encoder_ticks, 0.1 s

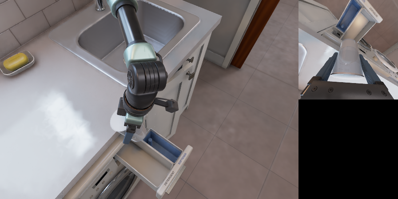R joints -7 86 -102 102 -109 85 -67, 339 350 259, 23 -1 -97, 3 100 0, 68. Torso joints 691. Camera 261 578 776, 4 -54 -84, -100 -6 -1
1972,3023,893,3208,804,3014,1291,68,691

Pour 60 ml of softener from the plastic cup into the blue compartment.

1928,2970,915,3193,825,3034,1391,63,693
